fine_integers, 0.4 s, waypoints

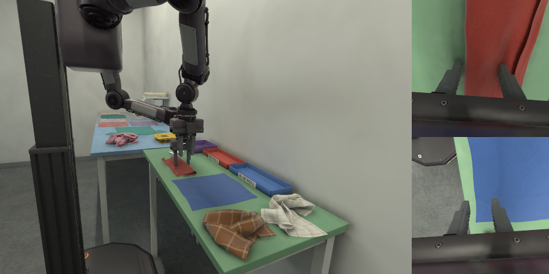R 321 -251 152, 0 0 -100, 100 0 0, 31. L 400 14 15, 0 0 -100, -100 0 0, 54. Base. Camera 60 -936 365, 43 88 -21, 90 -43 3
32090,-25148,15207,-22220,-22131,-16,3115,40050,1363,1472,-22175,22231,70,5355,0,0,0

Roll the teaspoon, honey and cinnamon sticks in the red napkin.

32093,-25157,15202,-22220,-22131,-13,3115,40012,1371,1471,-22161,22220,11,4756,-5,-16,2
